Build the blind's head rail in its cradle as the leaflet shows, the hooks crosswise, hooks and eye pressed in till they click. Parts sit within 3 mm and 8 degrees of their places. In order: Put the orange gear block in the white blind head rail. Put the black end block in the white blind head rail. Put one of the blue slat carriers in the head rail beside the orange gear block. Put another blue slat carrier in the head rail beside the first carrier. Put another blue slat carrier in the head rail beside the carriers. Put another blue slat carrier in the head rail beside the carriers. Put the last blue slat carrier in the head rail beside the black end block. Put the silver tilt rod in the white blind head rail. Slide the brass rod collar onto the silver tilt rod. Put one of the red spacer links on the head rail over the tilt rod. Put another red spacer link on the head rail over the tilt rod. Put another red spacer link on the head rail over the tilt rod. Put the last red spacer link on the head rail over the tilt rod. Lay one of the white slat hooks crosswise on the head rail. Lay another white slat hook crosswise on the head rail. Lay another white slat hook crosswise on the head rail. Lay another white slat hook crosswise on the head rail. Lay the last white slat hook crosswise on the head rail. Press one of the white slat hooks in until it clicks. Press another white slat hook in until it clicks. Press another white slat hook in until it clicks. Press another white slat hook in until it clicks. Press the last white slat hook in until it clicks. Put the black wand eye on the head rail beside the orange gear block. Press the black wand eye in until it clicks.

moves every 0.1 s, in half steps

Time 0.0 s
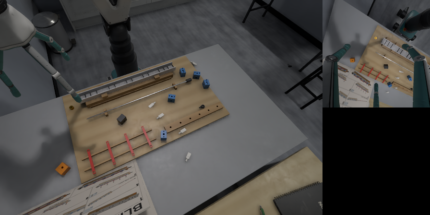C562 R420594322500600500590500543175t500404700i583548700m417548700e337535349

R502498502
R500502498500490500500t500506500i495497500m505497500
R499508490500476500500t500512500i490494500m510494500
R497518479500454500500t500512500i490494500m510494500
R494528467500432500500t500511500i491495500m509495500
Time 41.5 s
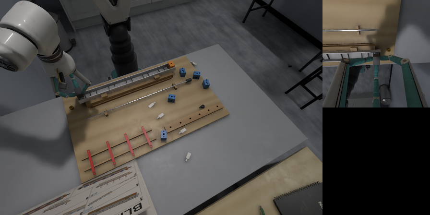C562 R417629339489599512401488509021t500484699i516509699m486508699e337556343

R500512502
R502510502
hold
R502500502
R502498500
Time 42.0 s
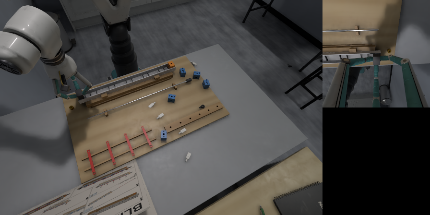C562 R417631339489599512401488509021t500484699i516509699m486508699e338557343

R502498498
R502498498500500498500
R500498500499500494500
R496500501496500487500
R491502505490502481500
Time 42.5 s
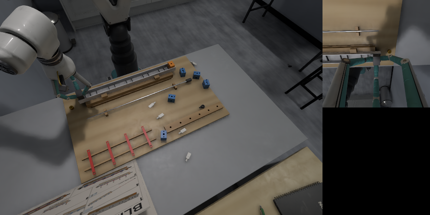C562 R417632339493599511401492509021t500484699i516509699m486508699e336557345

R489506507489502476500
R489508509489502476500
R489508509491500477500i486490495m511492496
R493508505494500481500
R496508503496500487500
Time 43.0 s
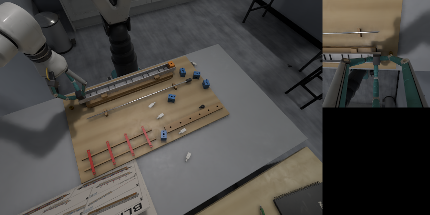C562 R416633339508600505401508510021t500484699i516509699m486508699e325561356

R498506504
R500506502
R500502502
R500500502
R498498502
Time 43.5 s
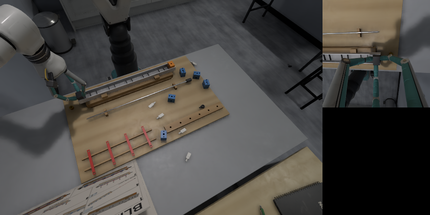C562 R416635339510599504401509510021t500483699i516509699m486507699e323562358

hold
R500498502500500502500
R504498502497500506500
R507500505495500511500
R511502507492500517500
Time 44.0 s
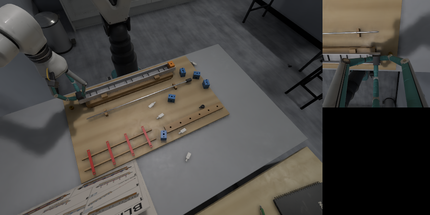C562 R416635339507600503401506510021t500483699i516509699m486507699e324561357

R511504507489500521500
R511504507489500521500t501511497m511494496
hold
R505500505
hold
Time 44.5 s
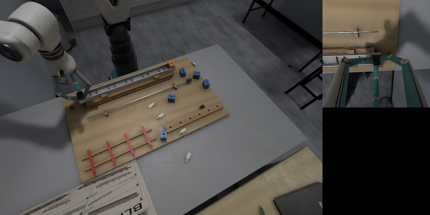C562 R417636340496600498401496510021t500484699i516509699m486508699e331559349

R502500502
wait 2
Rt500506498i493495497m505497498
Rt500499500i500500501m500500501
Ri501500500m499500500
Rt500498500i501501500m499501500
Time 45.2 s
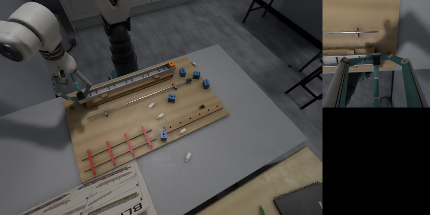C562 R417636340496600498401496510024t500482699i518510700m485508699e332559349

Rt500498500i501501499m498501500
Rt500497500i502501500m497501500
Rt500496500i504502500m494503500
Rt500496500i502502500m494504500
Rm497502500
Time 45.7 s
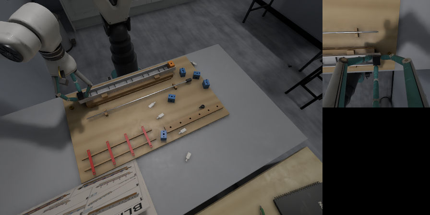C562 R417636339496600498401496510034t500477699i521512700m479511699e332559349

hold
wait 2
R502476502
R506456503e500486502
R528446504500492500500e520474484
R556452507500482500500
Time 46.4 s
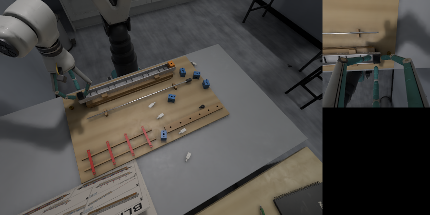C562 R418631340496600498400497509036t500476699i521512699m479512699e332557348

R592468508502472500500
R620486509502464500500
R636498509502458500500
R642504512502456498500e637478425
R644504512502454498500
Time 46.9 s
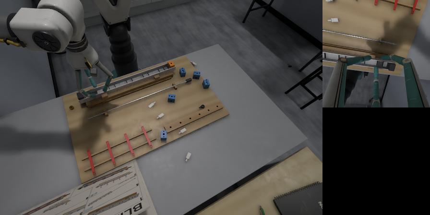C562 R439628340496600498401496486036t500476699i521512699m479512699e354552333

R644504512502454498500
R644504510502454496500
R644504510502456496500
R644504512501456496500e636500473
R644504512501456496500e635502481
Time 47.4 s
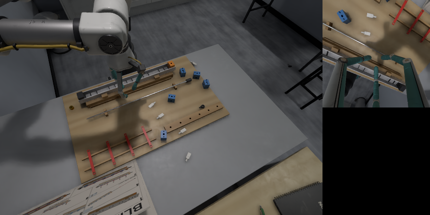C562 R467629342498600499410498457036t500476699i521512699m479512699e383550323

R646504512501454496500e636502489
R644504510500454498500
R640504510500456498500
R632504511500458498500
R610502510501466496500
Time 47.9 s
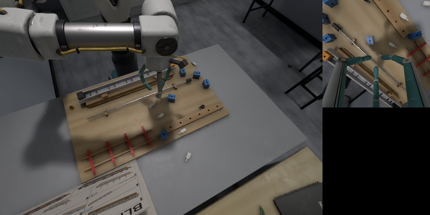C562 R495631343498600500427499432036t500476699i521512699m479512699e410551322

R586502509501474496500
R552500505500484498500
R528500504
hold
hold
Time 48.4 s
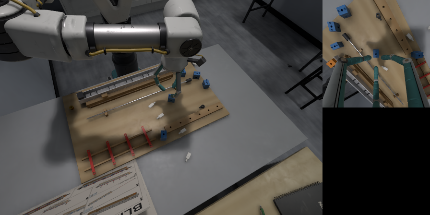C562 R506631343499600500436500423036t500476699i521512699m479512699e420552323

hold
hold
R506514503
R510528501
R514544502500498500500
R514548502
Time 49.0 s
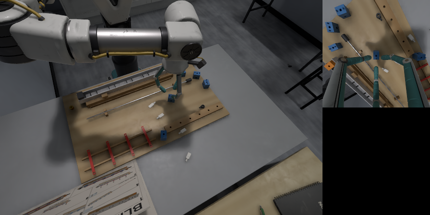C562 R507635343499600500436500423036t500476699i521512699m479512699e421554323

R508546501
R504540502
R502526502
hold
hold
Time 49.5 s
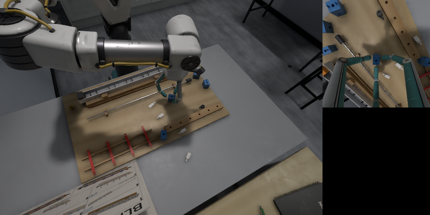C562 R508642343500600500436500423036t500476699i521512699m479512699e423558323

hold
hold
Rt500504500i496497500m503498500
hold
Ri496497500m503498500
Rt500504500i496498500m503499500
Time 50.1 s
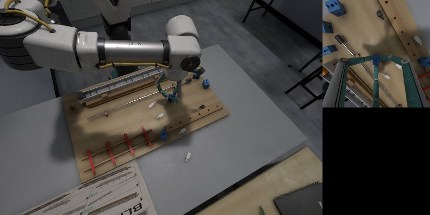C562 R508642343500600500436500423027t500480699i517509699m482510699e423558323

Ri496498500m503499500
Rt500499501i499500500m503499501
Rt500498500m503498500
Rt500504499i495497498m503498499
Rt500509498i490493497m508496497
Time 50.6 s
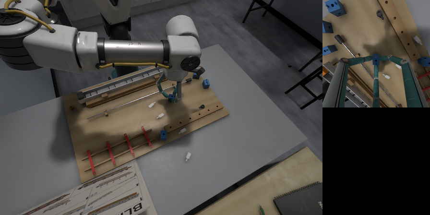C562 R508642343500600500436500423023t500481699i515509699m485509699e423558323

Rt500511497i487492495m510495496
R501488504t500509497m510494496
R501468504
R498450518500512500500m509495497e496470501
R491442541504532502500t500506498i492493497m507497498
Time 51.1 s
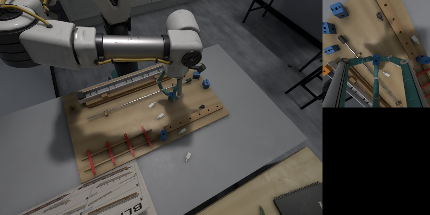C562 R508638344500600500434500424021t500482699i513509699m486508698e423556323

R483446570507554505500
R476454592509572507500
R472460607511584511500t500507498
R470462613510590513500
R470464613510592515500
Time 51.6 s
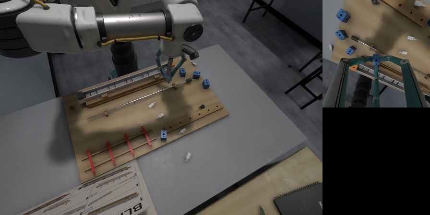C562 R503629363496600508406499465021t500482699i514509699m486508698e424551324

R472466609508588515500i490492496e513476508
R476480592506574513500t500509498i489492496m509495497e513480508
R484502566505554511500t500510497i488491495m510495496
R489516541503532506500
R496516520503516504500
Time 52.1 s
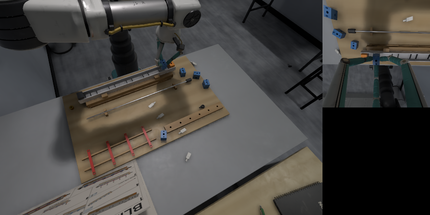C562 R499628378493599513400493506020t500482699i514509699m486508698e427548325

Rm510495497
hold
hold
hold
R499498506496498499500
R497498510492496501500
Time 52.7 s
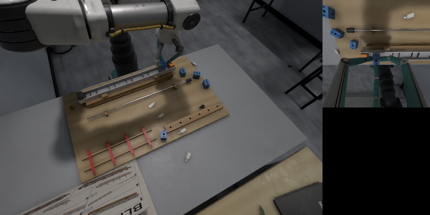C562 R499629378493599514401492507021t500482699i514509699m486508698e427548325

R497502510
R499508508
R499512504
R502514502498500500500
hold
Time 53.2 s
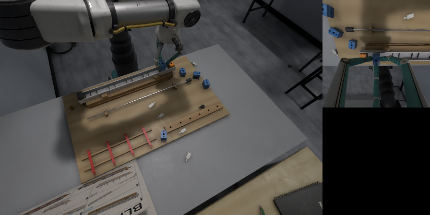C562 R499630379492599511401492506021t500482699i514509699m486508698e429548326

hold
R502502500
hold
R502500498
R500498498500500498500
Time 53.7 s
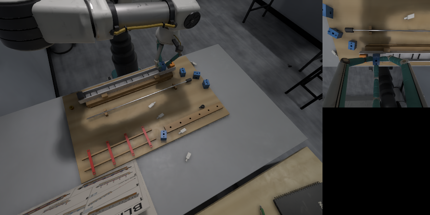C562 R499631379493599510401492506021t500482699i514509699m486508698e429548326

R498500500499500494500
R494502501498500488500
R491504505492502481500t500507498i489491496m508496498
R489506507489502476500t500506498i491492496m506497498
R489508509489502474500
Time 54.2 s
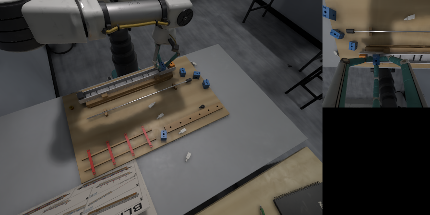C562 R498632378501600508400500507021t500482699i513509699m486508699e424548325

R489508507491500477500
R493508505494500481500
R496508503496500487500
R498508504
hold
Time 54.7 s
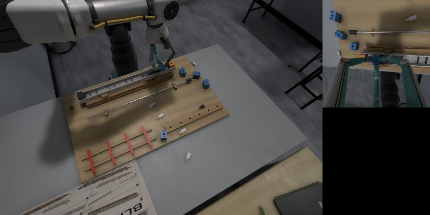C562 R497634379513599503401513507021t500482699i513509699m486508698e419548323

R498504502
hold
R498500502
hold
R500498502500500502500t500508498i490492496m508497498
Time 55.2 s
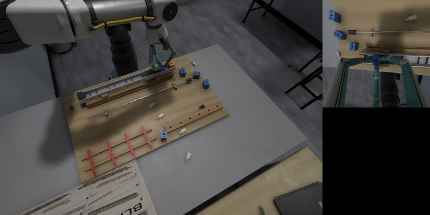C562 R497634379513599503401513507021t500482699i514509699m486508698e418548323

R502500502497500506500
R505502505495500511500
R509504507492500517500
R511504507489500521500
R511504507489500521500
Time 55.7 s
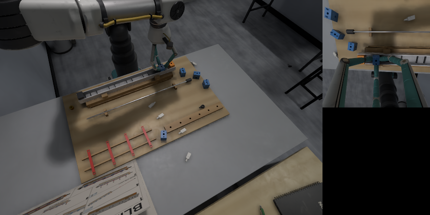C562 R497635379506600500400506506021t500482699i513509699m486508699e425546325

R509502507492500515500
hold
hold
R500500502
Rt500508498i489491496m508496498
Rt500509498i488491495m509496497
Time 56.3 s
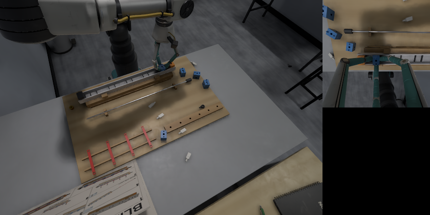C562 R498635379499600497400499506021t500482699i514509699m486508698e431545327

Rt500507498i490493496m507496498
Rt500502499i497498499m502499499
Rt500499500i501500500m499500500
Rt500499500i501501500m499501500
Rt500498500i501501500m498501500
Rt500498500i502501500m498502500
Rt500496500i503501500m497502500
Rt500497500i504502500m497502500
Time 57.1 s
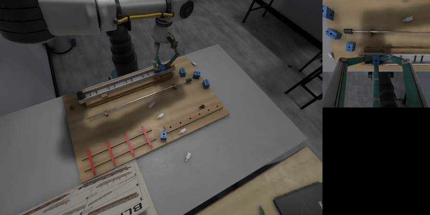C562 R498636379499600497400500506030t500477699i517511699m483511699e431545327

Ri504501500m497501500
Rm497501501
hold
Rt500499501
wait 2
R502480502
R504462502e494476503
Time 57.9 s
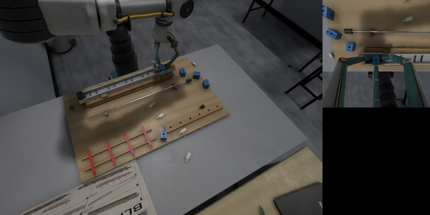C562 R498635379499600497400499506036t500475700i521512699m479512700e431545327

R514442504500504500500
R528438506500508500500
R559454510502518500500
R587478513502524498500
R607502516504530499500
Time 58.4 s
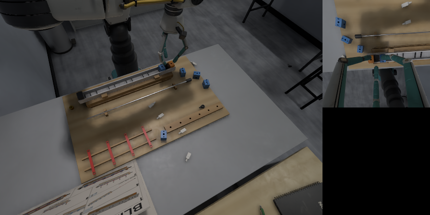C562 R507626380499600498401500515036t500475700i521512699m479512700e435540330

R607520516504530499500
R589528513502528498500
R567528511502522498500
R539520507
R520510504
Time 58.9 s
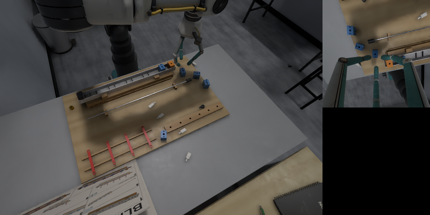C562 R522631382499600500405499531036t500475700i521512699m479512700e448544335

hold
hold
hold
R502514498
R505530493
R505544491
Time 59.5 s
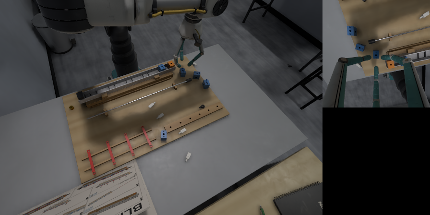C562 R522633382500600500405500531036t500475700i521512699m479512700e448546335

R505548493
R502546496
R502540500
R502528500
R502514502
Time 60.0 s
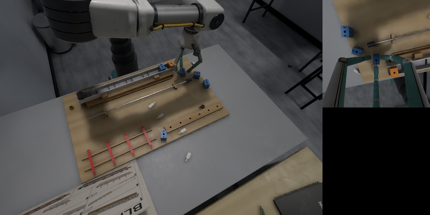C562 R523642380500600500405500531036t500475700i521512699m479512700e449551335

hold
hold
hold
Rt500504500i498499500m502499500
Rt500506500i496498500m504498500
Rt500506500m504497500
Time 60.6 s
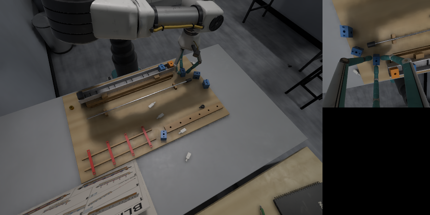C562 R523642380500600500405500531029t500480700i518511699m482511699e449551335

Rt500506500i496498500m504497500
Rt500506500i496497500m504498500
Rt500501500i500499500m505498500
Rt500504498i496497498m504498498
Rt500508497i491494497m508494497
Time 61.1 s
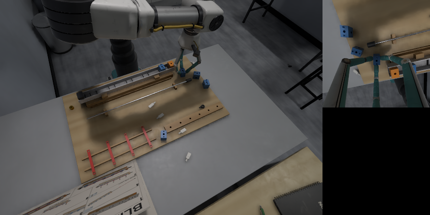C562 R523642380500600500405500531023t500483700i517510699m485509699e449551335

Rt500513496i484491495m512492495
Ri485491494
R500496502m513493495
R500476502
R498450502i487490495
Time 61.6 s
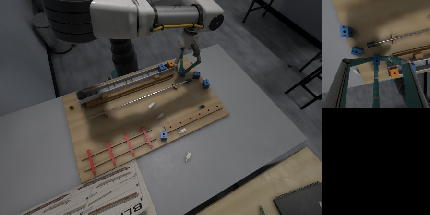C562 R523641380500600500405500531021t500485699i515511699m486508699e449551335

R486418498502496500500
R471398492504492502500
R443388485508488503500e434448478
R422388480509484505500
R394404475511482505500
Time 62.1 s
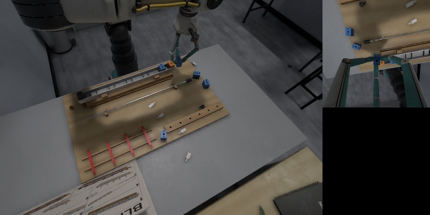C562 R514622378499600504403498525021t500485699i515510699m486508699e440542332

R375428470511480505500
R363458465511480505500
R359488464511480505500i487489495m513494496
R375528468511482505500
R398564475511484505500
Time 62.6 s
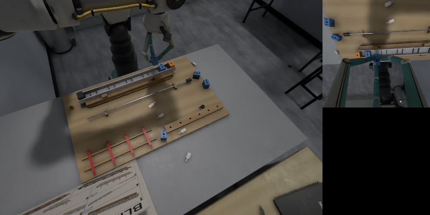C562 R488617372495599511401494512020t500485699i516510699m487508699e415542324

R434580484507488505500
R463574493
R484548500502496502500
hold
R500508502
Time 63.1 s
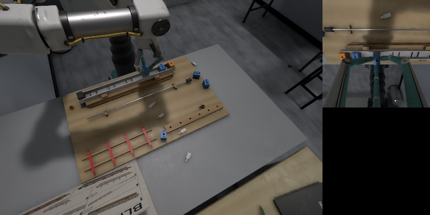C562 R481628370493599514401492507020t500485699i516510699m487509699e407551321

hold
Ri487490495m511493496
R502498502
Re494496499
R501502504498500500500
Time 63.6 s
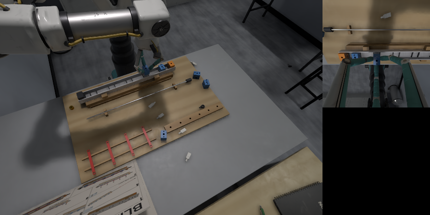C562 R481629370493599514401492507021t500485699i516510699m487508699e407551321

R501506506496502499500
R501510506
R501512504
hold
R502506502
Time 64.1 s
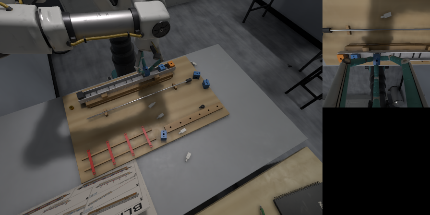C562 R481631370493599512401492508021t500485699i516510699m487508699e408551321

R502502500
hold
R502498498500500498500
R502498498501500496500t501510497i486490495
R500498500499500492500
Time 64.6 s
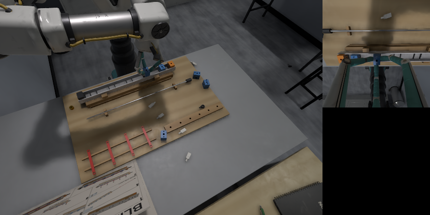C562 R482631370494599513401493508021t500485699i516510699m487508699e407551321

R496502503496502487500
R491504505492502483500
R489506507489502478500
R489508507489502476500t501511496i485490494m510493496
R489508507491500477500
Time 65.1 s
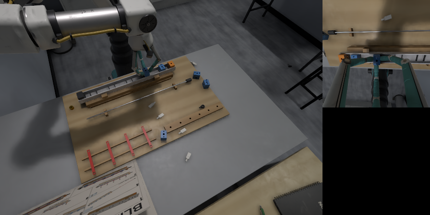C562 R481632370507600507401507509021t500485699i516510699m486508699e400551321

R491510505494500481500
R493510505498500488500
R498508504
R500506502
R500502502
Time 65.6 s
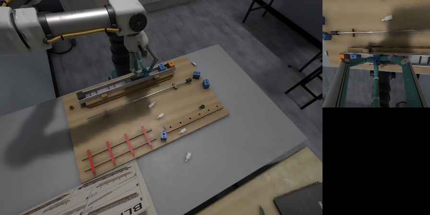C562 R480634370514599505401514509021t500485699i516510699m486508699e395553321

R498500502
hold
R498498502
R500500502498500502500
R502500502495500505500
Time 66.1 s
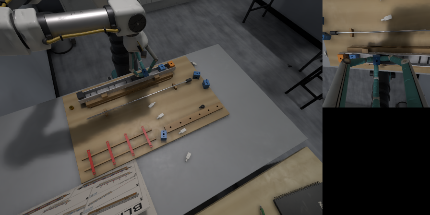C562 R479634370514599505401513509021t500485699i516510699m486508699e394553321

R505500505493500511500t501510497i486489494m511494496
R509502505490500517500
R513504508490500519500
R513506508490500519500
R509504507492500515500
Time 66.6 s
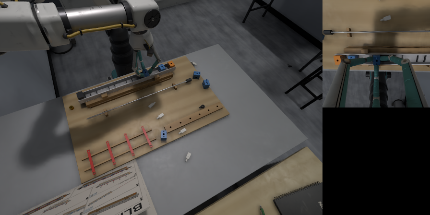C562 R480635370503600499400503508020t500485699i516510699m487508699e405550321

hold
hold
hold
hold
hold
Rt501508498i489492496m507496498
